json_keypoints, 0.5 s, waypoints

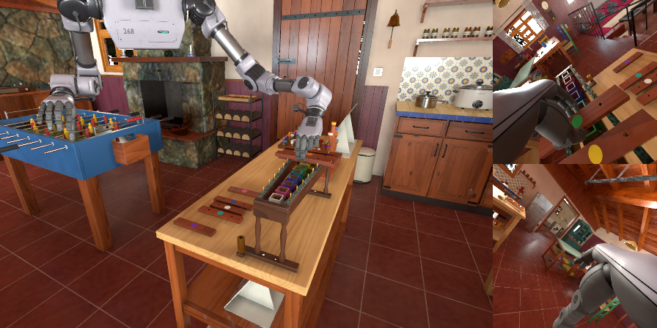R 330 -279 369, 50 -3 -87, 87 9 49, 96, tips 15 -12 123, 26 105 124, 5 106 125, -16 106 122, -40 102 103. L 496 445 247, 1 0 -100, -64 77 0, 29, tips 15 -25 124, 22 -69 125, 5 -69 126, -12 -43 56, -28 -40 51. Base. Camera 1233 -75 574, -86 35 -38, 38 92 -1
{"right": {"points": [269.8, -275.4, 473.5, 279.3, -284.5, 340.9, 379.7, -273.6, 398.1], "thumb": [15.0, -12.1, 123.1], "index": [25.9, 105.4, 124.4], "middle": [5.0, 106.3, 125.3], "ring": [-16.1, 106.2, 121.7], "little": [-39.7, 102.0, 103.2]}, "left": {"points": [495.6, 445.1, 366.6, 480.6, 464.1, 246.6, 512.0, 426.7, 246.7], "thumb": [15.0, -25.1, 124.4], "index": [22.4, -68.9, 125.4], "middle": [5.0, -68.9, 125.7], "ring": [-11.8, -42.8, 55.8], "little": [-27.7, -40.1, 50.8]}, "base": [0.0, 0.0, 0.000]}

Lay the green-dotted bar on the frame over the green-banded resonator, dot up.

{"right": {"points": [269.8, -275.5, 473.6, 279.3, -284.6, 341.0, 379.7, -273.7, 398.1], "thumb": [15.0, -12.0, 123.1], "ring": [-16.1, 106.2, 121.8]}, "left": {"points": [495.0, 444.4, 354.1, 485.8, 458.2, 234.0, 507.3, 432.1, 234.1], "thumb": [17.5, -43.9, 119.5], "index": [21.4, -59.2, 122.9], "middle": [5.0, -59.2, 122.7], "ring": [-11.6, -42.4, 56.1], "little": [-27.3, -39.4, 51.3]}, "base": [0.1, -0.1, 0.000]}
